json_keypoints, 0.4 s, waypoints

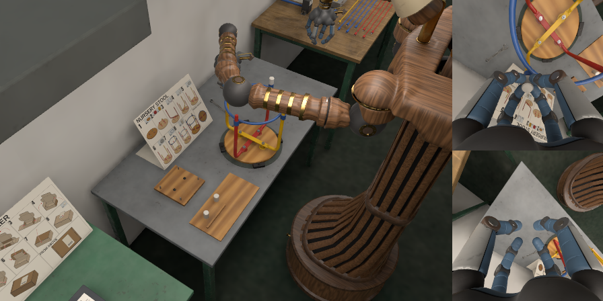R 538 -474 389, 0 0 -100, 4 100 0, 40, tips 0 -30 179, 30 0 179, 0 30 179, -30 0 179. L 771 28 329, 0 0 -100, -100 5 0, 17, tips 0 18 177, 18 0 178, 0 -19 178, -18 0 178. Base. Camera -38 1306 1579, 35 -55 -75, -84 -54 1
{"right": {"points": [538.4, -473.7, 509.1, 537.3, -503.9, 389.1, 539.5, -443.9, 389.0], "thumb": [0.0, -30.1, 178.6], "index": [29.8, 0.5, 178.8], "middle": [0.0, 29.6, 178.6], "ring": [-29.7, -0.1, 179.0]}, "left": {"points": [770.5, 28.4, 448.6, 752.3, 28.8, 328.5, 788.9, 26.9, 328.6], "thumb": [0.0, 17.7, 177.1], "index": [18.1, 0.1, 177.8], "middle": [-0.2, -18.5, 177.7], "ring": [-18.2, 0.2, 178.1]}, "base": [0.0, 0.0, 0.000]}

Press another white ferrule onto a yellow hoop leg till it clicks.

{"right": {"points": [538.9, -473.8, 508.6, 537.7, -504.1, 388.6, 539.9, -443.9, 388.6], "thumb": [0.0, -30.2, 178.7], "index": [30.2, 0.5, 179.0], "middle": [0.0, 29.7, 179.0], "ring": [-30.1, -0.1, 179.2]}, "left": {"points": [770.5, 28.8, 437.6, 759.4, 28.9, 317.7, 781.1, 27.7, 317.6], "thumb": [0.0, -12.1, 155.3], "index": [-25.9, 0.0, 140.7], "middle": [-0.2, 25.4, 140.7], "ring": [26.8, 0.1, 140.1]}, "base": [0.0, -0.1, 0.000]}
